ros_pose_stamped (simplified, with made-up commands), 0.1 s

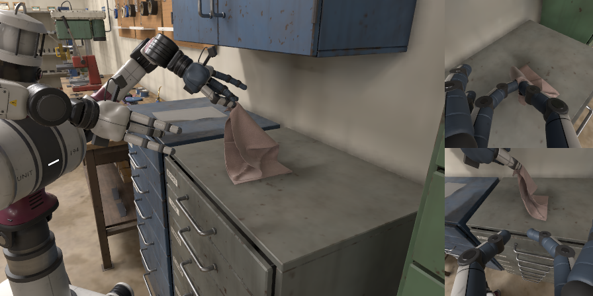R 501 18 1259, 46 79 -41, 86 -51 -1, 25, tips 0 -22 145, 23 103 129, 0 20 147, -23 103 129. L 625 230 1289, 82 9 -57, 0 -99 -16, 0, tips 0 8 145, 23 -78 145, 0 -7 148, -23 -77 145. Camera 875 -611 1489, -29 89 -36, 95 31 0
right_pose: {position: {x: 0.5010, y: 0.0176, z: 1.2589}, orientation: {x: -0.730, y: -0.415, z: -0.470, w: 0.271}}
right_gripper: {position: 0.0245}
right_thumb: {thumb_x: 0.0000, thumb_y: -0.0220, thumb_z: 0.1449}
right_index: {index_x: 0.0230, index_y: 0.1026, index_z: 0.1290}
right_middle: {middle_x: 0.0000, middle_y: 0.0202, middle_z: 0.1466}
right_ring: {ring_x: -0.0230, ring_y: 0.1026, ring_z: 0.1290}
left_pose: {position: {x: 0.6248, y: 0.2300, z: 1.2891}, orientation: {x: -0.885, y: 0.039, z: -0.459, w: 0.070}}
left_gripper: {position: 0.0000}
left_thumb: {thumb_x: 0.0000, thumb_y: 0.0084, thumb_z: 0.1454}
left_index: {index_x: 0.0230, index_y: -0.0776, index_z: 0.1454}
left_middle: {middle_x: 0.0000, middle_y: -0.0072, middle_z: 0.1477}
left_ring: {ring_x: -0.0230, ring_y: -0.0774, ring_z: 0.1453}

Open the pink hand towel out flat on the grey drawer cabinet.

right_pose: {position: {x: 0.4950, y: 0.0263, z: 1.2621}, orientation: {x: -0.721, y: -0.417, z: -0.476, w: 0.281}}
right_gripper: {position: 0.0255}
right_thumb: {thumb_x: 0.0000, thumb_y: -0.0225, thumb_z: 0.1450}
right_index: {index_x: 0.0230, index_y: 0.1034, index_z: 0.1282}
right_middle: {middle_x: 0.0000, middle_y: 0.0210, middle_z: 0.1471}
right_ring: {ring_x: -0.0230, ring_y: 0.1034, ring_z: 0.1282}
left_pose: {position: {x: 0.5948, y: 0.2289, z: 1.3212}, orientation: {x: -0.883, y: 0.016, z: -0.464, w: 0.074}}
left_thumb: {thumb_x: 0.0000, thumb_y: -0.0246, thumb_z: 0.1235}
left_index: {index_x: 0.0230, index_y: -0.0775, index_z: 0.1454}
left_middle: {middle_x: 0.0000, middle_y: 0.0398, middle_z: 0.1087}
left_ring: {ring_x: -0.0230, ring_y: -0.0773, ring_z: 0.1454}
